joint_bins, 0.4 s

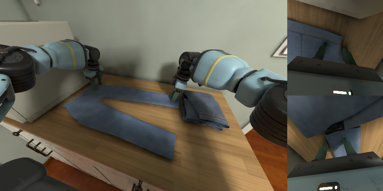R joints 131 -3 -108 35 -63 83 -53, 671 -19 899, 1 14 -99, -100 2 0, 50. L joints -38 143 48 48 113 -80 93, 653 477 896, 0 15 -99, 100 -2 0, 50. Torso joints 333. Base. Camera 220 24 1245, 75 22 -63, 29 -96 0

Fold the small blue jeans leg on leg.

126 127 128 126 127 127 127 116 127 128 128 128 128 128 128 117 128 128 128 128
